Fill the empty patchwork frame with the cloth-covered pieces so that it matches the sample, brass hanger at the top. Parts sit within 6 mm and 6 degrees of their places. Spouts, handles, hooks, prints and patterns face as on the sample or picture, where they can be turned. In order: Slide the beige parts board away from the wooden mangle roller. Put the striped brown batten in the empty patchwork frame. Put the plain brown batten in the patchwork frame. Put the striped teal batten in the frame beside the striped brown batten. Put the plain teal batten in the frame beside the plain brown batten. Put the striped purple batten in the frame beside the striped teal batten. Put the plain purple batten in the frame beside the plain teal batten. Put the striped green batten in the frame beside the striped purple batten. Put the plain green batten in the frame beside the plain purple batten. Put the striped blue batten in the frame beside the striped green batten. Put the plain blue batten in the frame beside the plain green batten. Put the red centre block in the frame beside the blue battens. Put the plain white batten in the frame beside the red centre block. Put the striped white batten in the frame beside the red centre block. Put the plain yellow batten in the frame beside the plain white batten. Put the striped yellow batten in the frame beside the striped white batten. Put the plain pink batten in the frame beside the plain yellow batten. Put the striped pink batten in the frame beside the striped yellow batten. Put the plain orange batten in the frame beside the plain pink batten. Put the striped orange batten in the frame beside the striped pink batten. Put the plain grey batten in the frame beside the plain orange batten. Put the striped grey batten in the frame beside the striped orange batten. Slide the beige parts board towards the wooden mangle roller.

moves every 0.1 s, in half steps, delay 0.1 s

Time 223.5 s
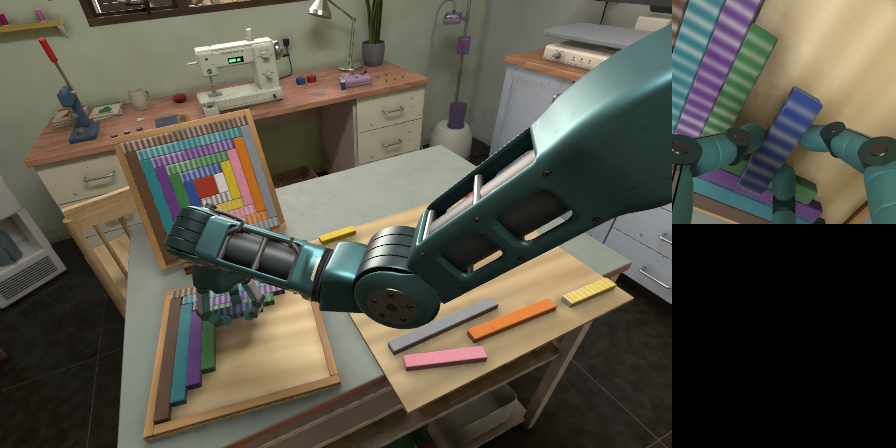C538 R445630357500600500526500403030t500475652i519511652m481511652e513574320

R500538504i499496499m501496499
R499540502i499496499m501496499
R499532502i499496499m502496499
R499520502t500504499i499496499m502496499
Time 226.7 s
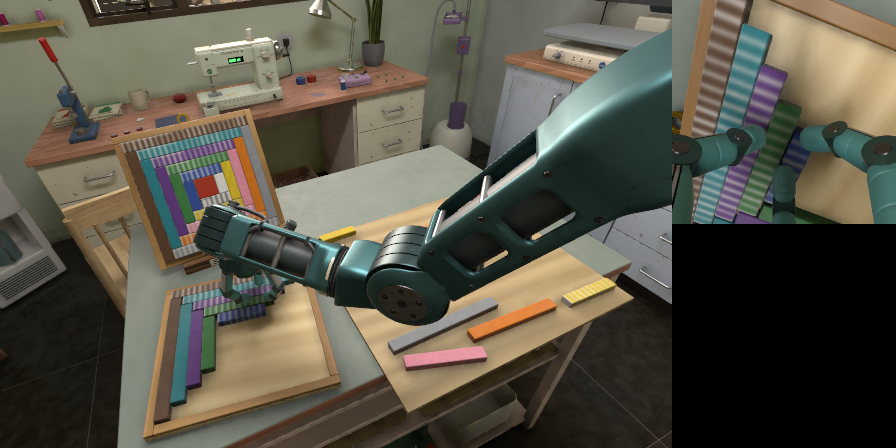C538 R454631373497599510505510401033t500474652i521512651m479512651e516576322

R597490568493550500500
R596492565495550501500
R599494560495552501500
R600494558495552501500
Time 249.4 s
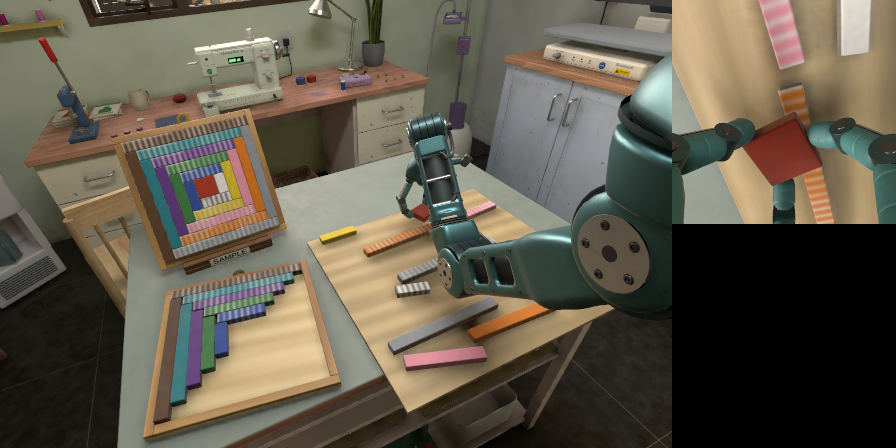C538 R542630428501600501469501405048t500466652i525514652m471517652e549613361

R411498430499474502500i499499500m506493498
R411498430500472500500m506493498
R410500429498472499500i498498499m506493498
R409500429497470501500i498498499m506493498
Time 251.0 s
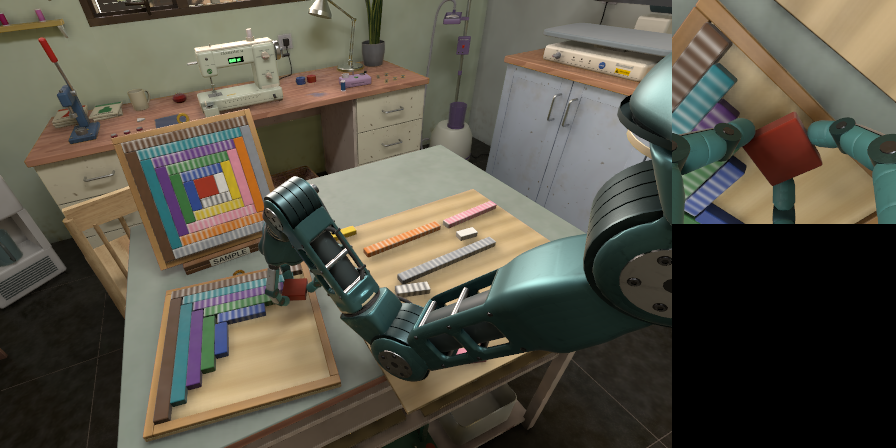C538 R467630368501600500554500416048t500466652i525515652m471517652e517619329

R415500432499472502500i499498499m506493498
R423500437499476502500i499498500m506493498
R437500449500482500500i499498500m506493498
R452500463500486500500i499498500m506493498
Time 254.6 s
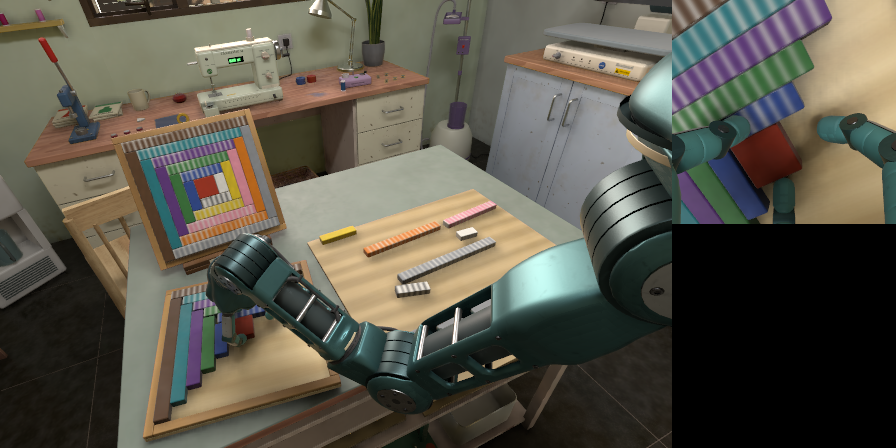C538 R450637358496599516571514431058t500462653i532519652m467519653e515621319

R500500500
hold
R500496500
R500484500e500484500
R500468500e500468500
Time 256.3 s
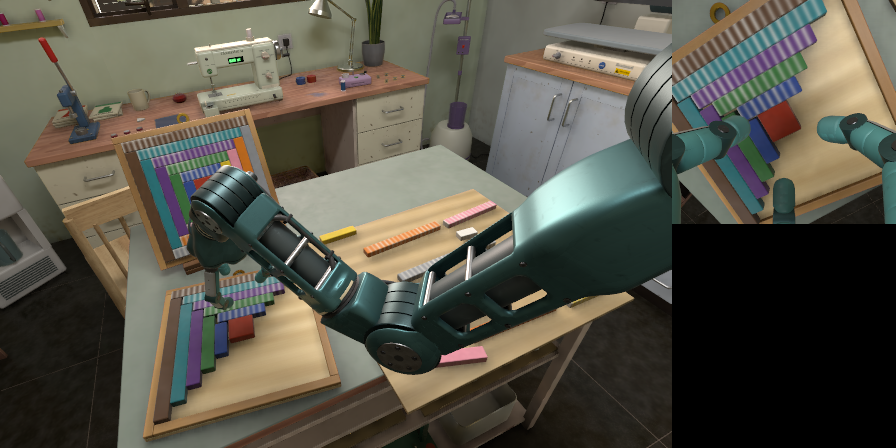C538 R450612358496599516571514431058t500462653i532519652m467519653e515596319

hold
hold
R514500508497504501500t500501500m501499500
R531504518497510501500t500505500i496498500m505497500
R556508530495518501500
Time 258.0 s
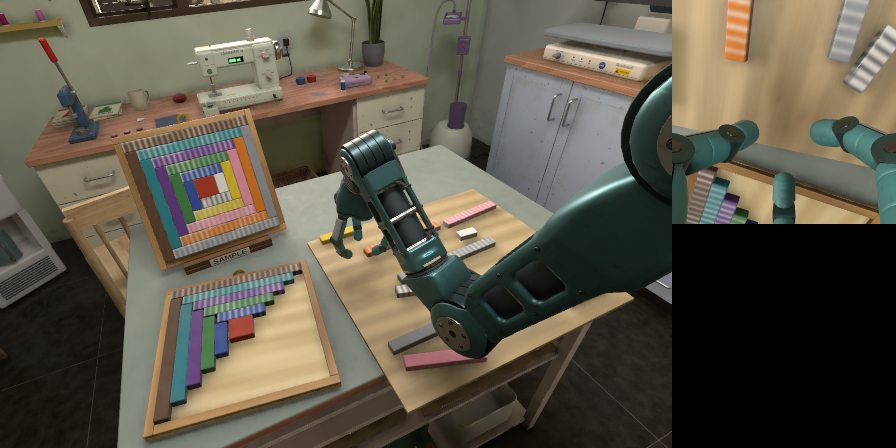C538 R507620389499600502509502400046t500469652i527516652m473516652e541604330

R601514554498542499500
R602514555498542499500
R601514557498540499500
R601514557501540498500
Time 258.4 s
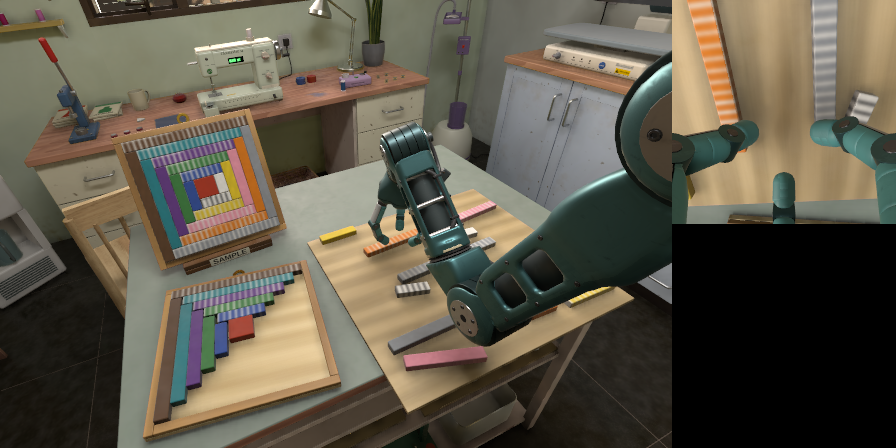C538 R527623400499600500479500402046t500469652i527516652m473516652e547604334

R602516555501540498500
R602514555501538498500
R601514554501536498500
R595512551501532498500
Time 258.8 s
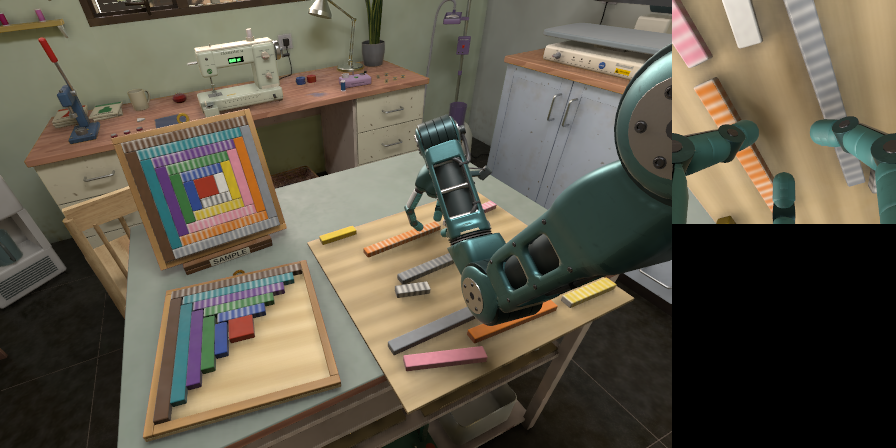C538 R548626411499600500453499412046t500469652i527516652m473516652e553602341

R585512545500528500500
R565508535500522500500
R542506522501516498500
R521502512
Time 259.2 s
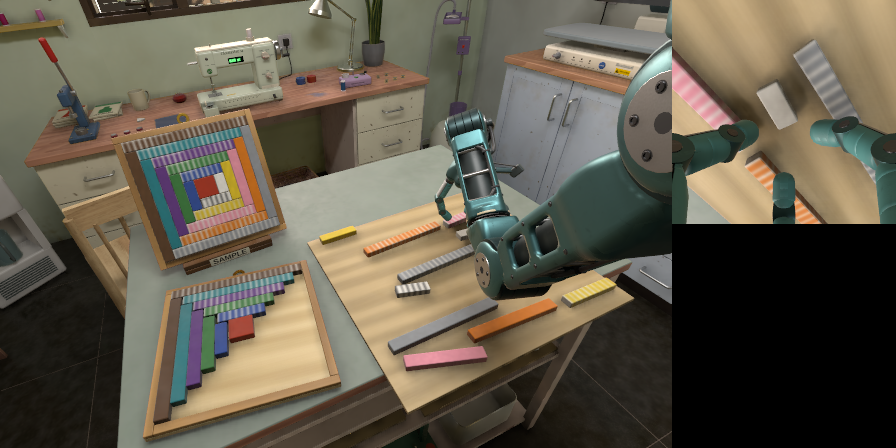C538 R566628420499600499436499423046t500469652i527516652m473516652e559599348

hold
hold
hold
hold
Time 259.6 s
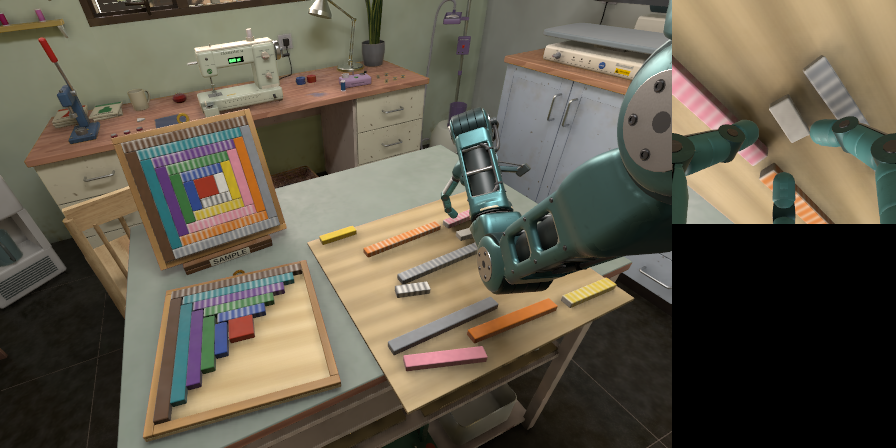C538 R568629422500600500433500426046t500469652i527516652m473516652e560598349

R498522499
R497544501500498500500
R497554501
R499548502
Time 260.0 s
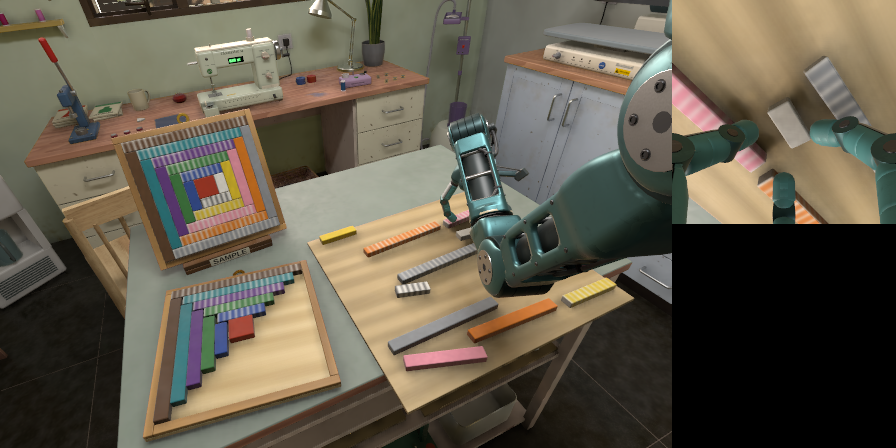C538 R568633422500600500434500425046t500469652i527516652m473516652e560599347

R500536500
R500524500
hold
R500504500
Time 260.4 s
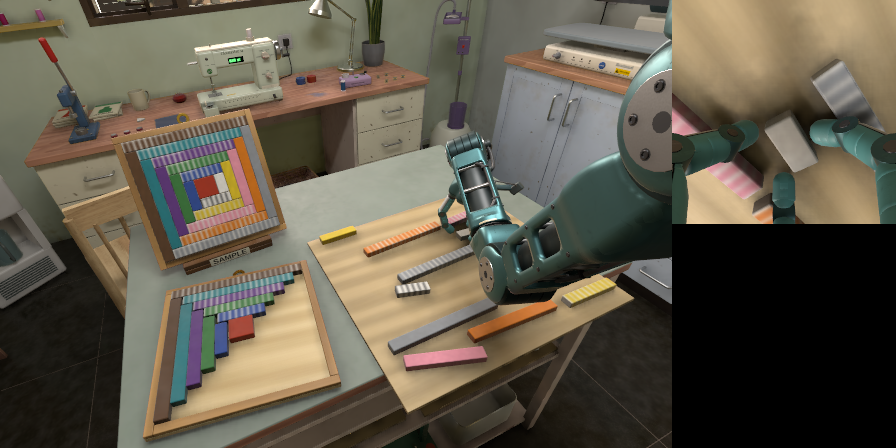C538 R568641422500600500434500425046t500469652i527516652m473516652e560600345

Rt500503500i498499500m502499500
Rt500508500i494496500m507496500
Rt500505500i495497500m505497500
Rt500504499i495497499m505497499
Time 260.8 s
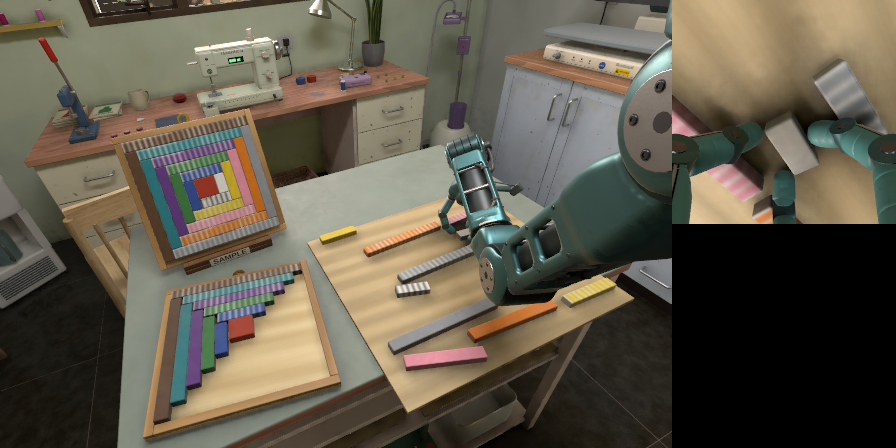C538 R568641422500600500434500425035t500475652i523513652m477513652e560600345

Rt500505498i494496498m507496498
hold
hold
R500500500
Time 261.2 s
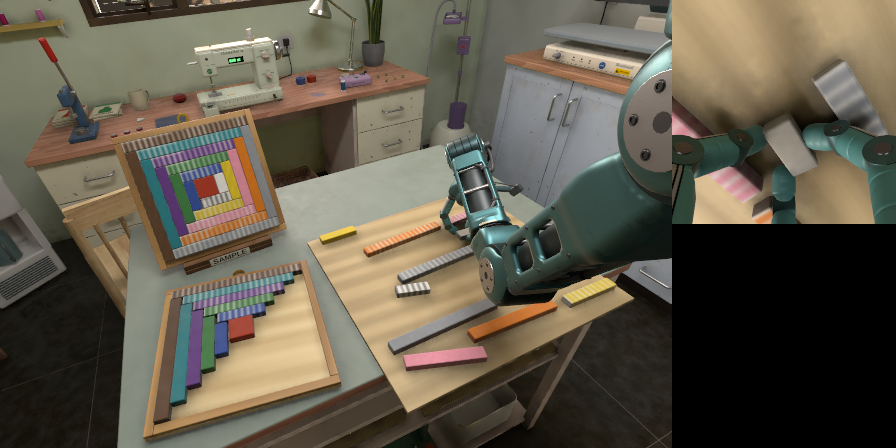C538 R568641422500600500434500425030t500477651i522513652m481511651e560600345

hold
R500496500
R500472500
R498450499
R488454493500496500500
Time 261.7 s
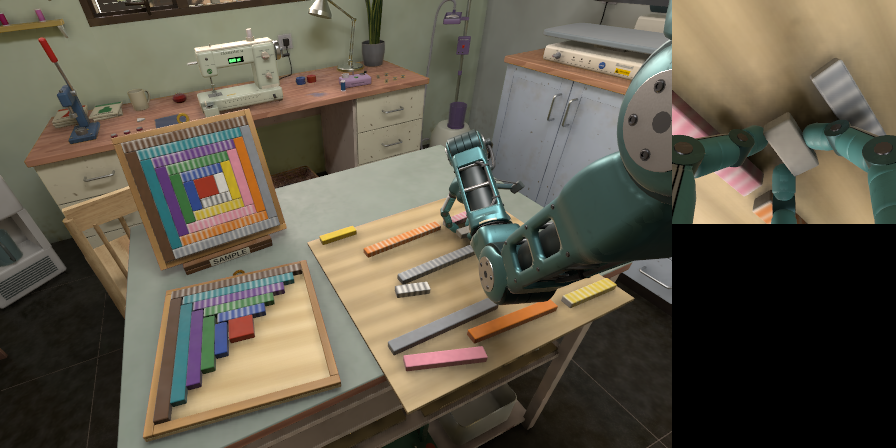C538 R568636422500600500434500425029t500478651i522513652m482511651e560600346

R471476483500490500500
R448488470500482500500
R431490460500476500500
R416490449498472499500
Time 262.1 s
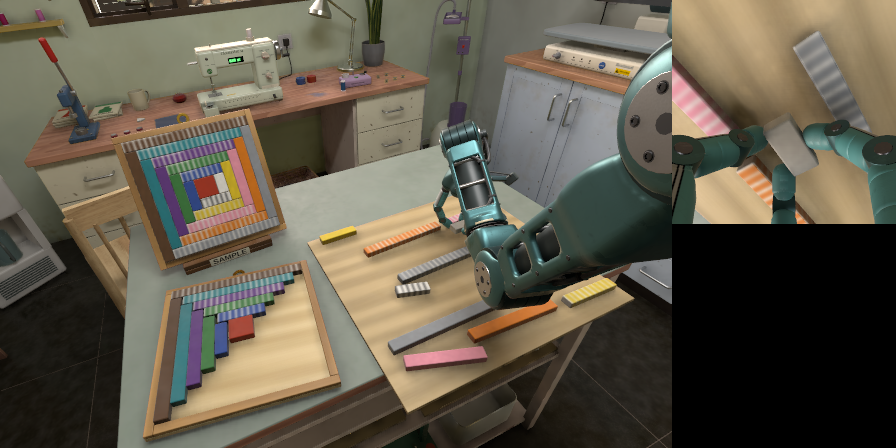C538 R561633418500600500441500419029t500478651i522513652m482511651e558601344

R408492444498468499500
R403492444500464500500
R403494444499462502500
R404496442499462502500
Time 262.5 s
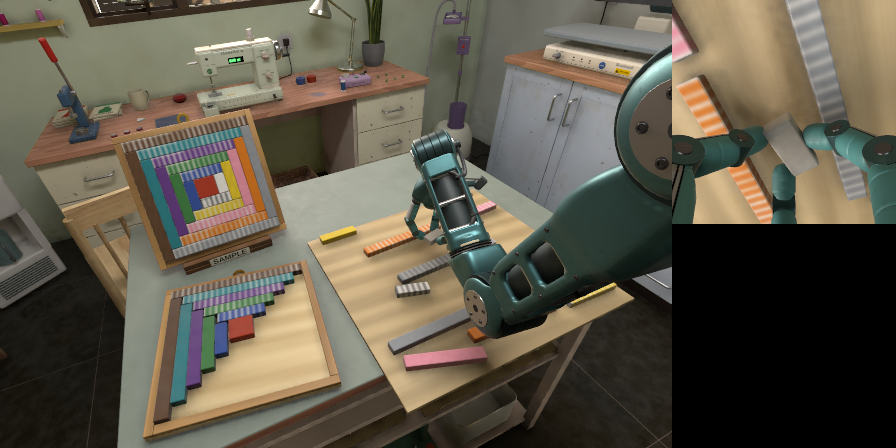C538 R539631405500600500464501407029t500478651i522513652m482511651e551605334

R404496442499462502500
R405496445499460502500
R405498445499460502500
R407500446499460502500
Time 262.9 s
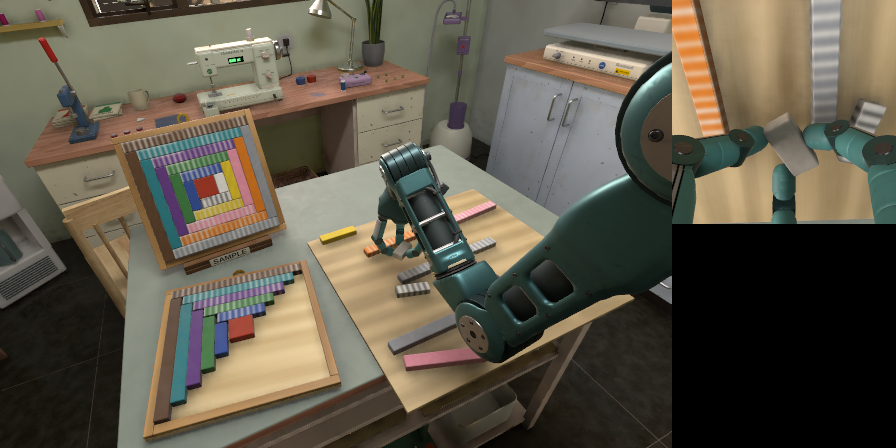C538 R522630395500600500488500401029t500478651i522513652m482511651e548606329

R408500444500462500500
R409500445500462500500
R407500446499460502500
R407500446499460502500
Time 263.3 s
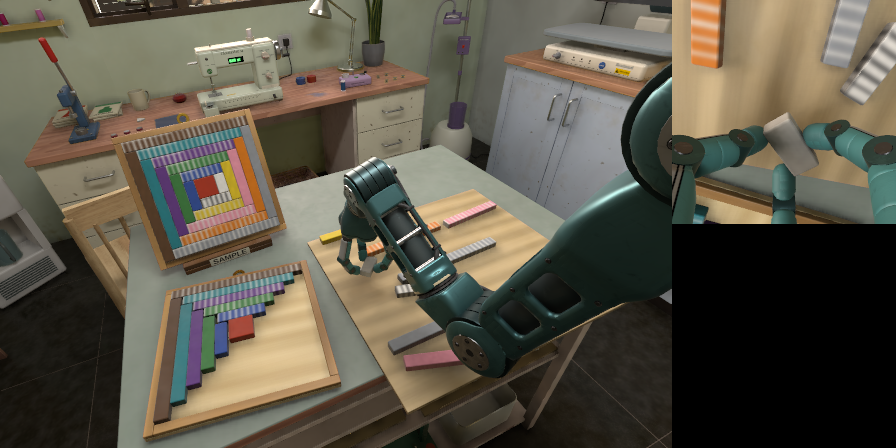C538 R504630383501600501515501401029t500478651i522513652m482511651e544607324

R405500445499462502500
R404498442499462502500
R403498444499462502500
R404500442500462500500
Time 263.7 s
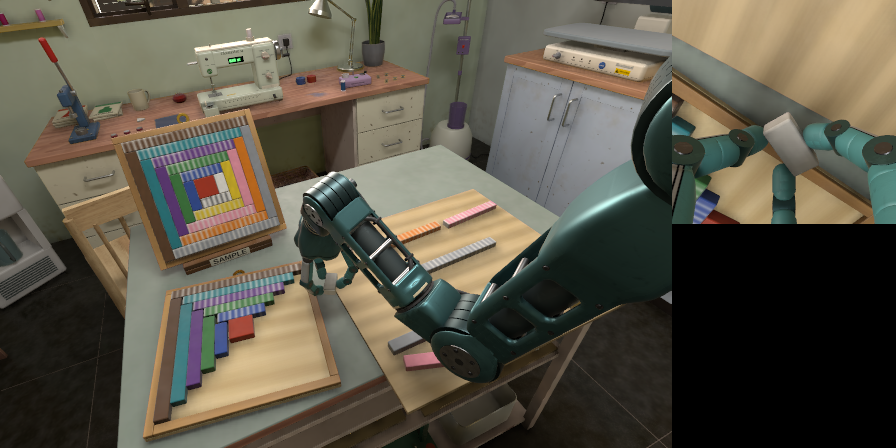C538 R484630372500600500542500409029t500478651i522513652m482511651e538606322

R404500442500464500500
R411500446499468502500
R420500454499472502500
R439500465499478502500
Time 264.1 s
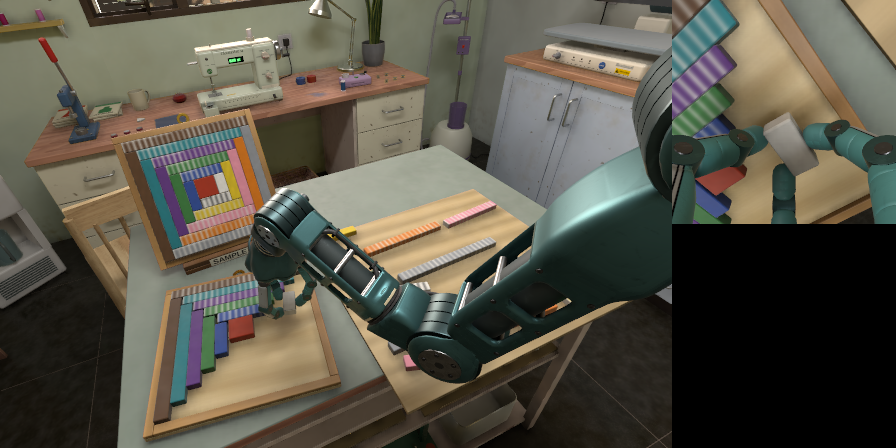C538 R465630361500600500563500422029t500478651i522513652m482511651e529603320

R459498476499486502500
R479498488
hold
R500500500500500500500
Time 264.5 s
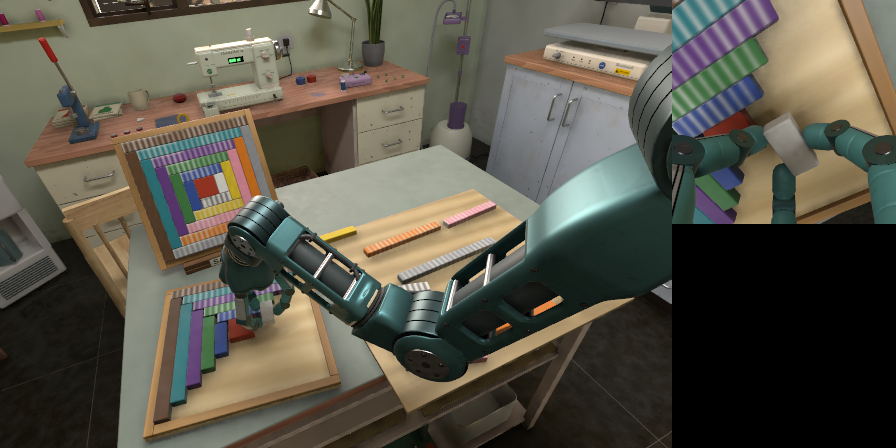C538 R458630356500600500569500428029t500478651i522513652m482511651e524601320

hold
R502504501
R502520501
R502540504
R501546503
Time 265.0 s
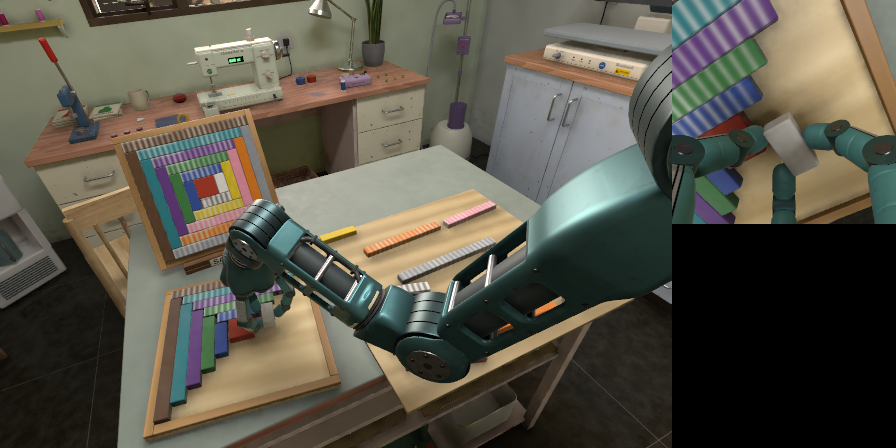C538 R458632356500600500569500428029t500478651i522513652m482511651e525601320

R502540501
R500526500
R500514500m502499499
Rt500501500i497498499m500500499
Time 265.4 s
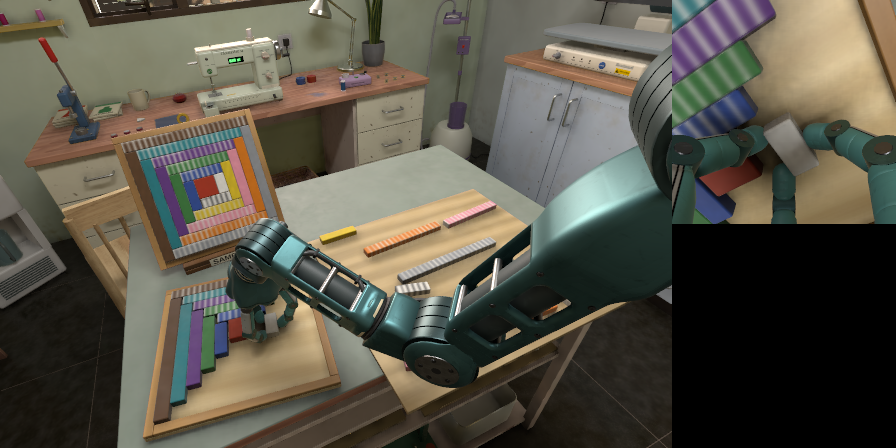C538 R458639357500600500569500428029t500478651i522513652m482511651e527602319

Rt500496501i501500500m496502501
Rt500493501i503502500m493504501
Rt500493501i504502501m493504502
Rm495503501
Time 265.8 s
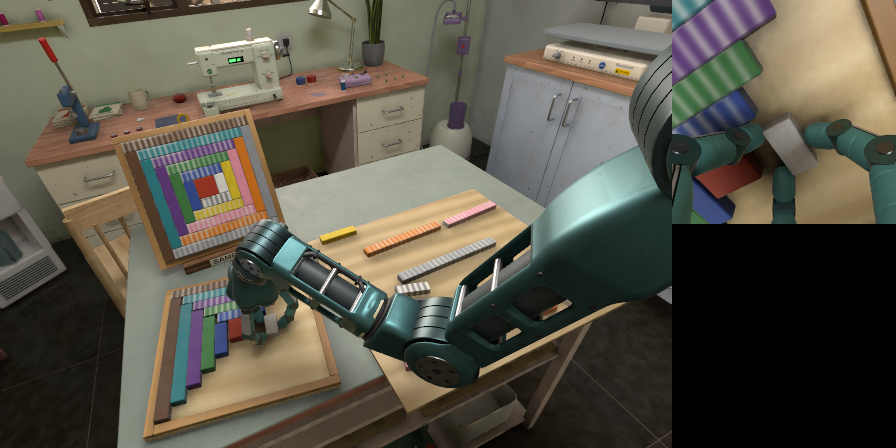C538 R458640357500600500569500428039t500472652i524514652m476514652e527602319

R500498500499500502500
R499490502495500516500
R498480503492500530500
R497482501491500532500
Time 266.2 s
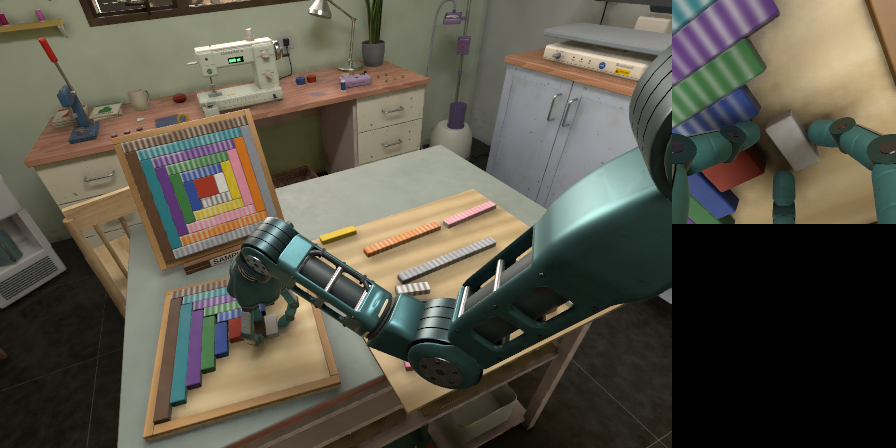C538 R457639357493600498569503428043t500471653i526515653m474515653e529603319

R489488498494500526500
R480496495495500516500
R474498494
R475498492
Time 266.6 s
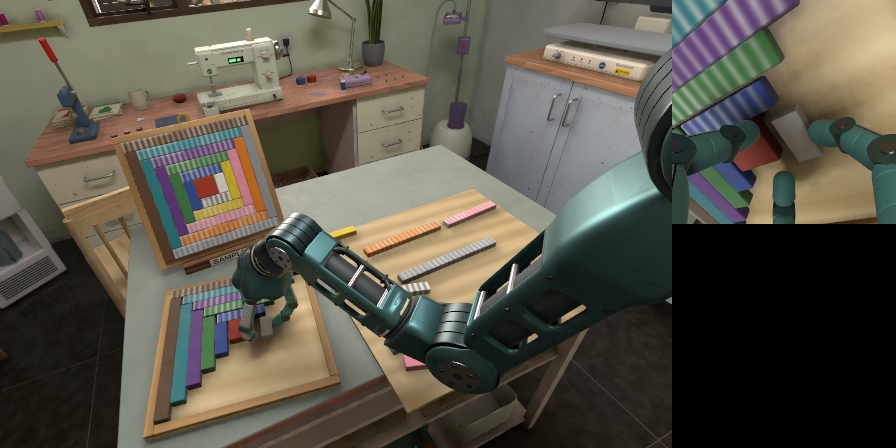C538 R454636356478597494568511428043t500470653i526515653m474515653e534605318

R482498494
R492498498
hold
R500500500
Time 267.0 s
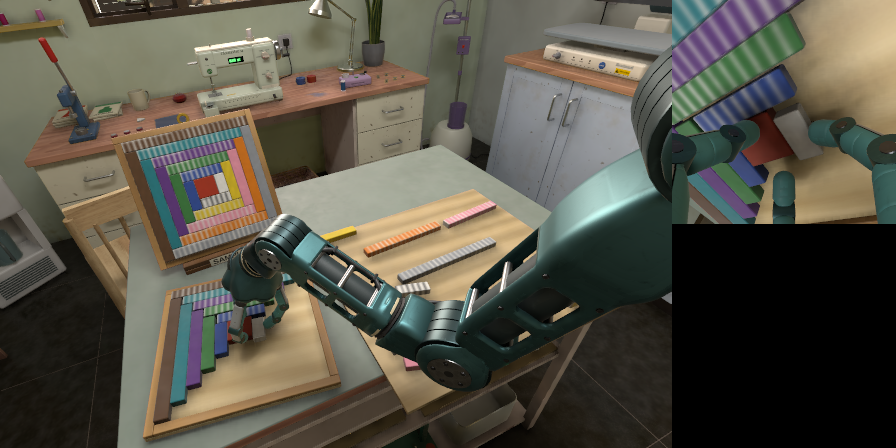C538 R451636355478597494568511428043t500470653i526515653m474515653e532604318

hold
R498500499501500498500t500501500i499499500m501499500
R498492499504500489500t500504499i494497498m505497498
R500484500505500480500t500506498i492495497m507496497
R511482504504502481500t500501500i499500500m501500500
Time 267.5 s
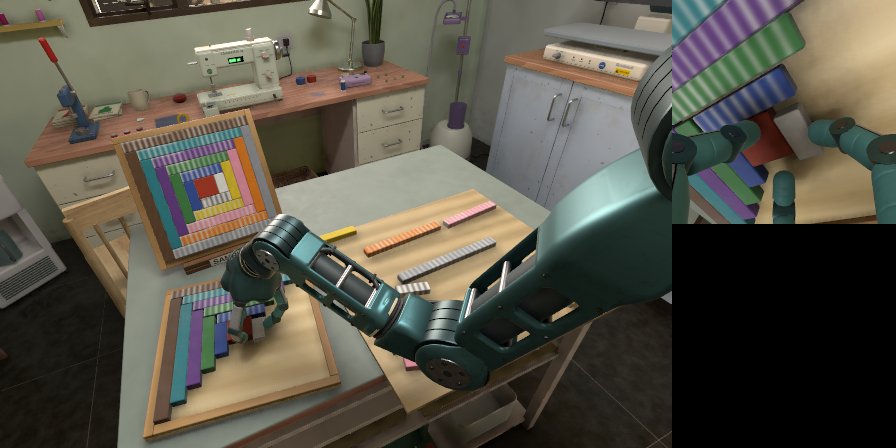C538 R451635355480598495568510428041t500471652i525514653m475514652e530604319

R530486508502504489500
R556484514502506492500
R577480519501510491500
R593482524501514491500
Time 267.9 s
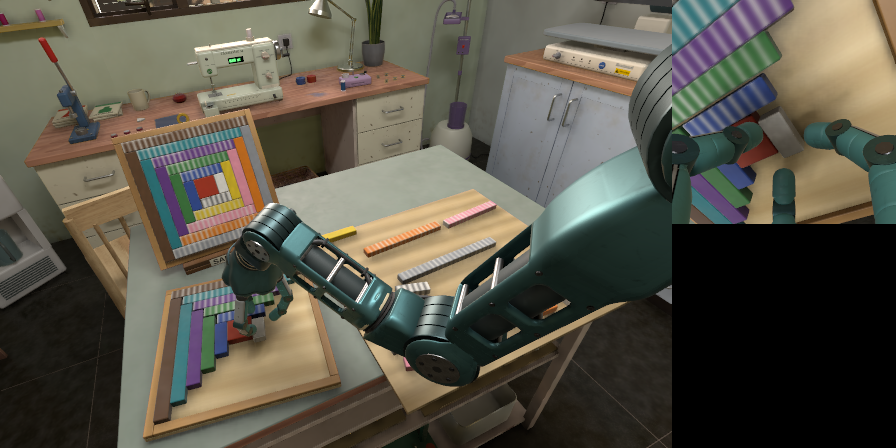C538 R457632357490599497567505426038t500473652i523513652m477514652e529603319

R602486527501516491500
R608492528501518491500
R608494528501520491500
R608498528502520492500
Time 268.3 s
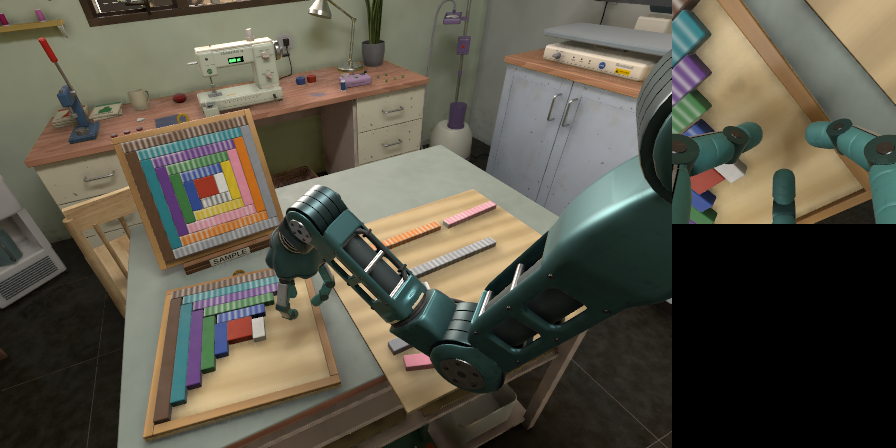C538 R477629362495600499559502419038t500472652i524514653m476514652e538606318

R608498528501522494500
R608500528500526496500
R608500528500528496500
R608500528499530497500
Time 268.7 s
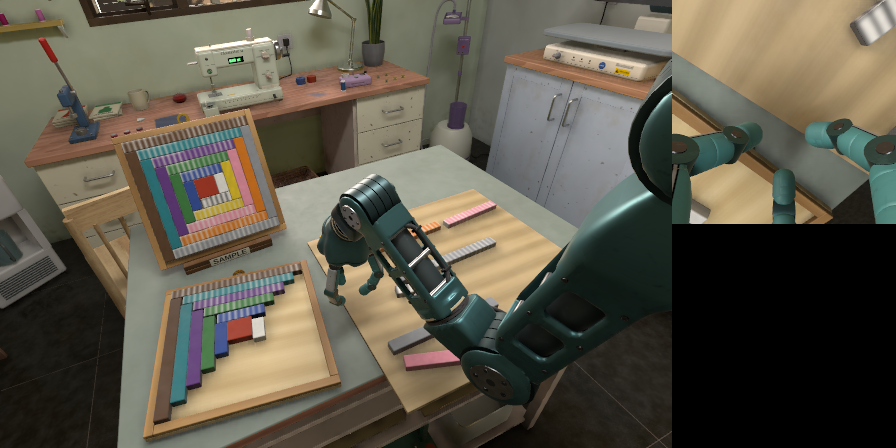C538 R502629369499600500543500410038t500472652i524514653m476514652e550610315

R608500528499530497500
R601500526501530498500
R588500523501528498500
R568500519501522498500
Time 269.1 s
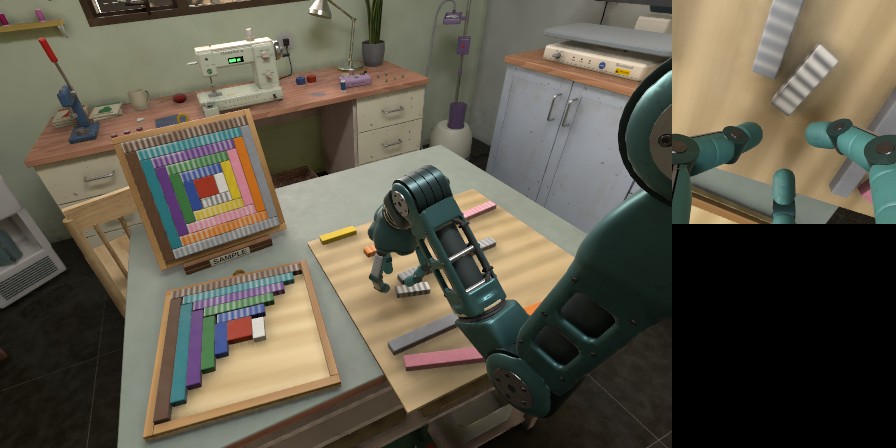C538 R522629373499600500526500403038t500472652i524514653m476514652e556610313

R546500513501516498500
R524500507
hold
hold
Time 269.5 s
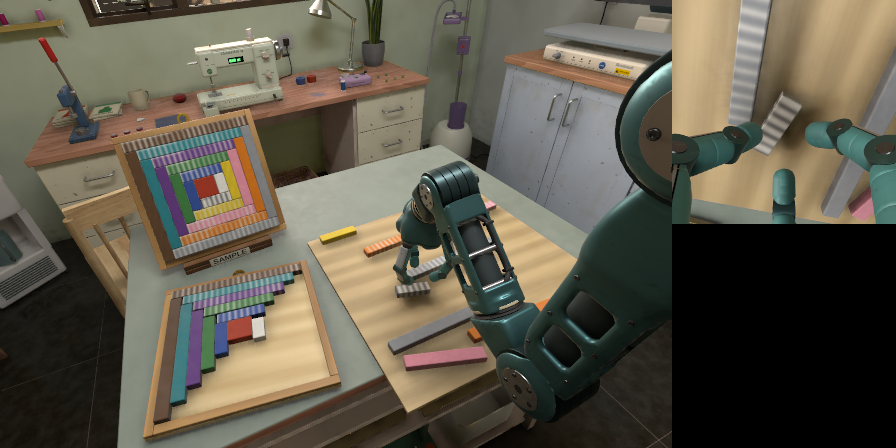C538 R532629376499600500514500401038t500472652i524514653m476514652e558611311

hold
R499522497501502498500
R499542495
R500548493498502499500
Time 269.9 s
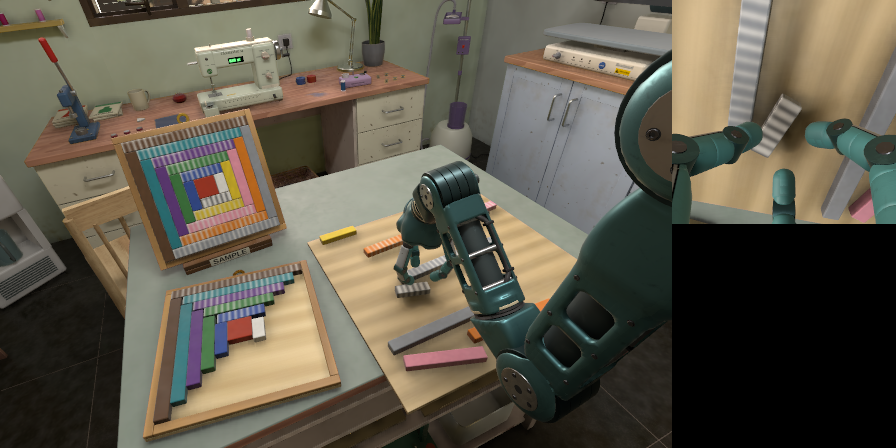C538 R532630376500600500513500401038t500472652i524514653m476514652e558611311

R499538497
R500530500
R500526500
R500518500
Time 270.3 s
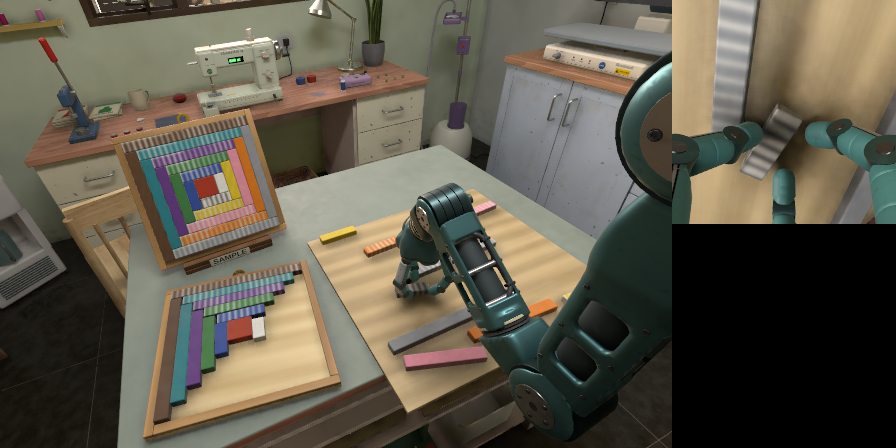C538 R532639375501600500513499401038t500472652i524514653m476514652e561611306

R500512500
R500506500
hold
Rt500503500i497499500m502499500
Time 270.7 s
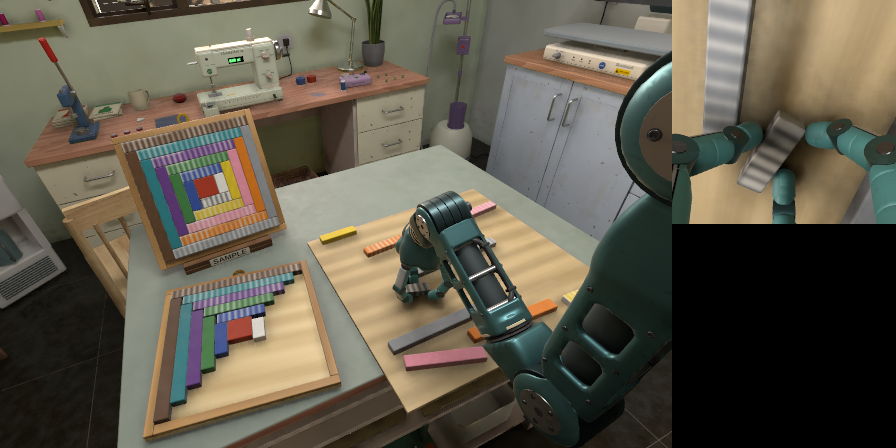C538 R532641375500600500513500401038t500472652i524514653m476514652e561611305

Rt500505500i496497500m504498500
hold
Rt500501500i495497500m504498500
Rt500502499i497498499m502499499
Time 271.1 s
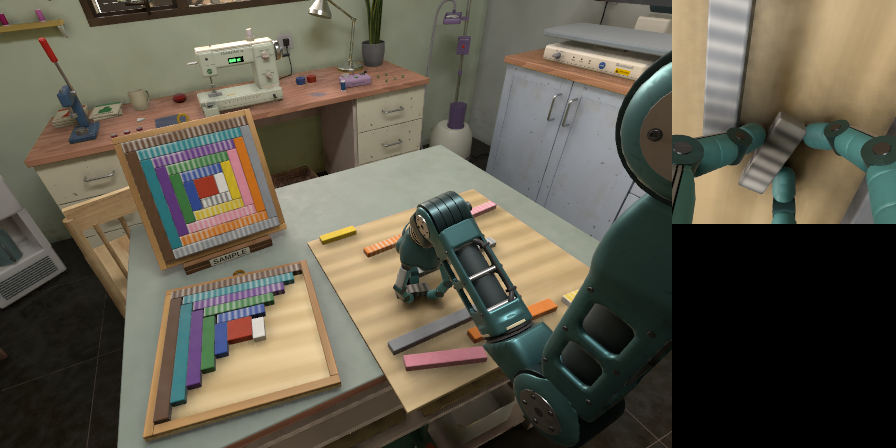C538 R532641375501600500513500401033t500475653i522513653m479512653e561611305

Rt500506498i493496497m506497497
hold
Rm505497498
Rt500506498
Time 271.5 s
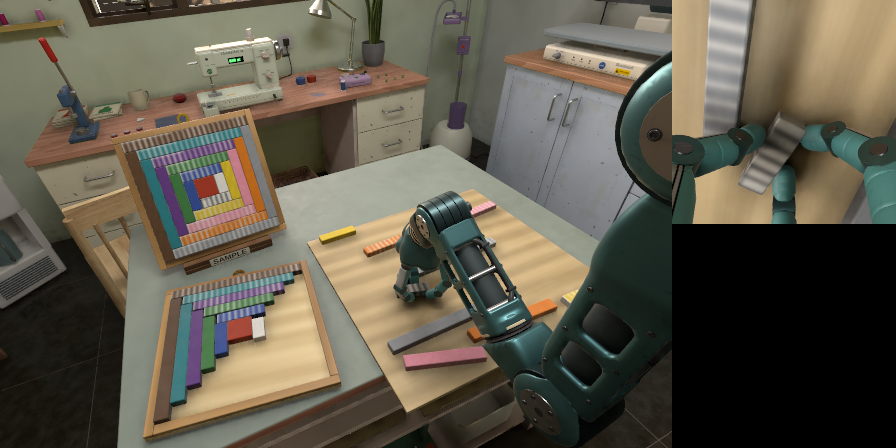C538 R532641376501600500513500401030t500476653i520511652m480511652e561611305

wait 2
R500502500
R500488500
R500460500
R492448498
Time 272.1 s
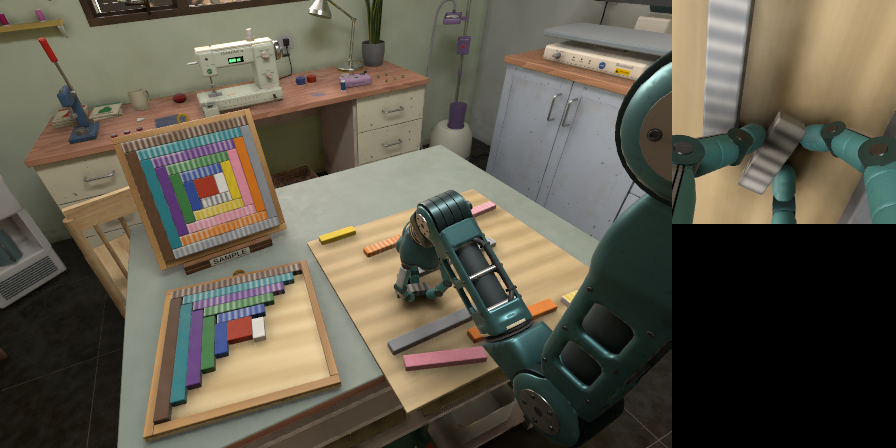C538 R532638375501600500513500401030t500476652i520511652m480511652e560611306

R477464491500498500500
R458482480500494500500
R438486471500490500500
R418488462500488500500
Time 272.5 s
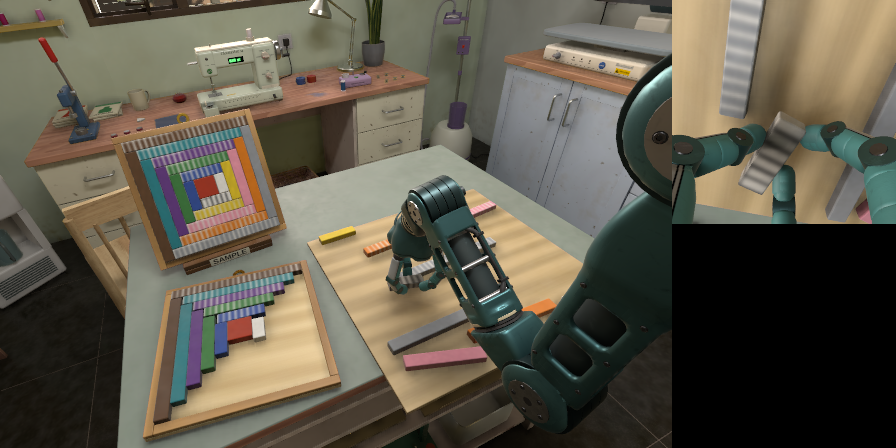C538 R524632372500600500516500401030t500476652i520511652m480511652e558611309

R405490456500488500500
R397492454500490500500
R395494453499490502500
R396496451497490501500
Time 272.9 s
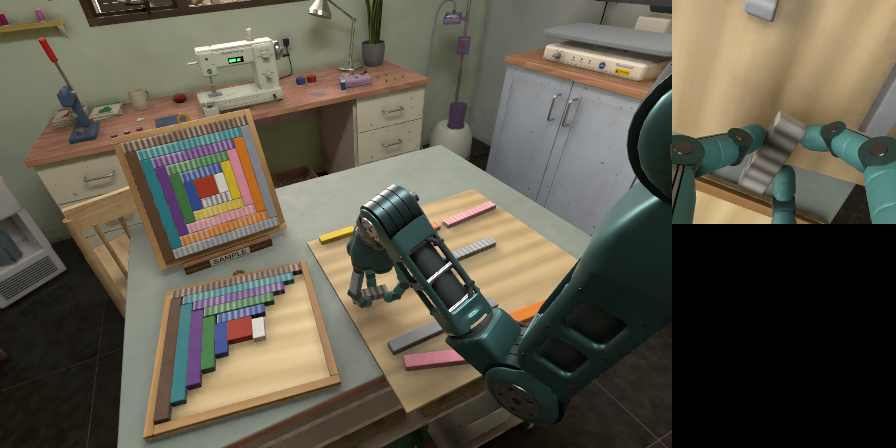C538 R507630364501600501523500403030t500476652i520511652m480511652e553610311

R396498451497492501500
R396500451500494500500
R396500451
R398500452
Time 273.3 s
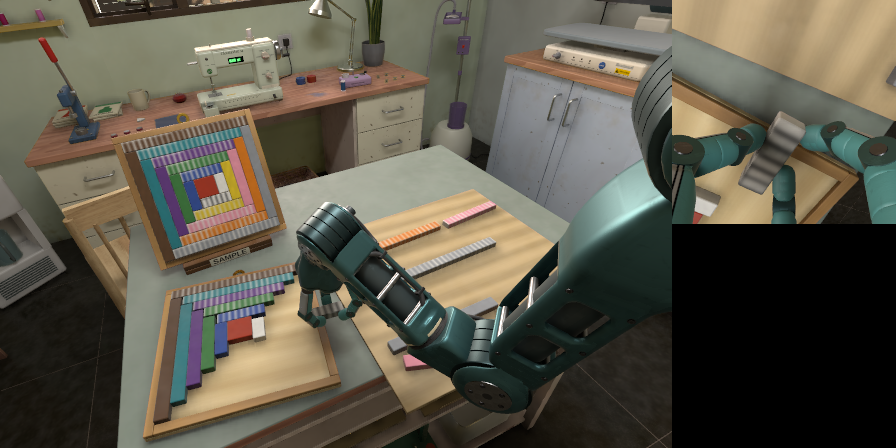C538 R483630353501600501528500404030t500476652i520511652m480511652e539607313

R397500454
R402500454499502502500
R409500458499504502500
R426500464499504502500
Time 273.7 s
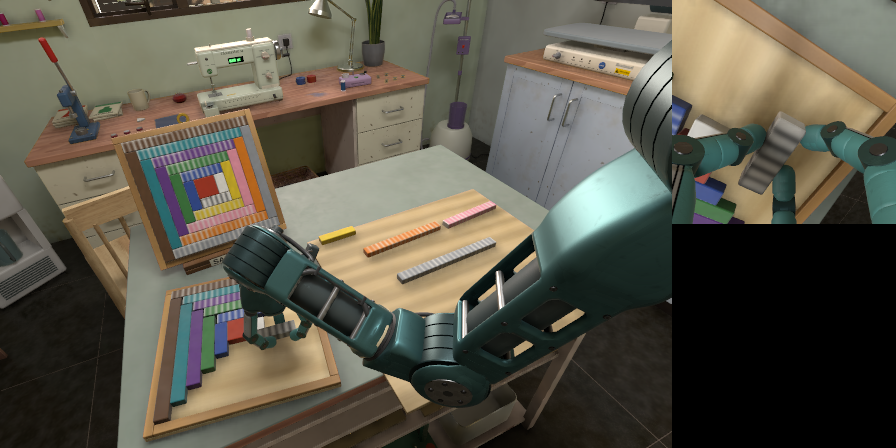C538 R463630343501600500527500404030t500476652i520511652m480511652e524602312

R445500475
R467498485499502502500
hold
R498500499
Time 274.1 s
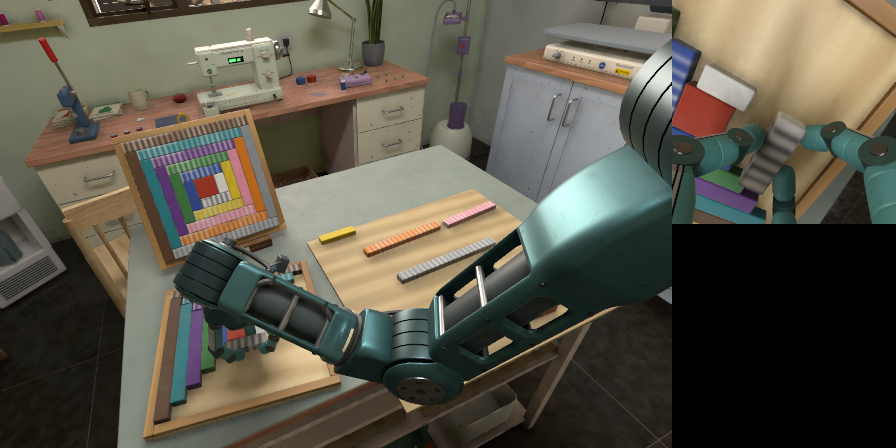C538 R455630340501600500525500403030t500476652i520511652m480511652e519599312

hold
hold
R503518499502500501500
R503538499
